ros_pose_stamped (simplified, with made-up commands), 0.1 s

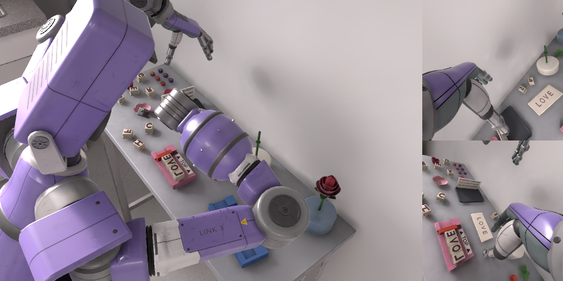R 413 39 1020, 0 -1 -100, 85 53 -1, 24, tips 15 19 124, 15 74 125, 6 43 74, -10 40 66. L 523 220 1133, 0 0 -100, -93 36 0, 96, tips 15 12 123, 21 -106 124, 4 -106 125, -13 -107 122. Base. Camera 48 -531 1718, 42 56 -72, 81 -59 1
right_pose: {position: {x: 0.4128, y: 0.0388, z: 1.0199}, orientation: {x: -0.483, y: -0.876, z: 0.003, w: 0.000}}
right_gripper: {position: 0.0244}
right_thumb: {thumb_x: 0.0149, thumb_y: 0.0195, thumb_z: 0.1244}
right_index: {index_x: 0.0150, index_y: 0.0743, index_z: 0.1254}
right_middle: {middle_x: 0.0060, middle_y: 0.0433, middle_z: 0.0744}
right_ring: {ring_x: -0.0102, ring_y: 0.0403, ring_z: 0.0661}
left_pose: {position: {x: 0.5232, y: 0.2201, z: 1.1328}, orientation: {x: 0.568, y: -0.823, z: 0.001, w: 0.000}}
left_gripper: {position: 0.0960}
left_thumb: {thumb_x: 0.0151, thumb_y: 0.0120, thumb_z: 0.1231}
left_index: {index_x: 0.0211, index_y: -0.1057, index_z: 0.1242}
left_middle: {middle_x: 0.0040, middle_y: -0.1062, middle_z: 0.1253}
left_ring: {ring_x: -0.0125, ring_y: -0.1069, ring_z: 0.1215}
base: {forward: 0.0000, left: 0.0000, turn_left: 0.000}

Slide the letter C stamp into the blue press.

right_pose: {position: {x: 0.4132, y: 0.0917, z: 1.0019}, orientation: {x: -0.448, y: -0.894, z: 0.000, w: 0.003}}
right_gripper: {position: 0.0241}
right_thumb: {thumb_x: 0.0145, thumb_y: 0.0197, thumb_z: 0.1247}
right_index: {index_x: 0.0148, index_y: 0.0745, index_z: 0.1253}
right_middle: {middle_x: 0.0059, middle_y: 0.0432, middle_z: 0.0743}
right_ring: {ring_x: -0.0102, ring_y: 0.0403, ring_z: 0.0662}
left_pose: {position: {x: 0.5231, y: 0.2199, z: 1.1329}, orientation: {x: 0.568, y: -0.823, z: 0.002, w: 0.000}}
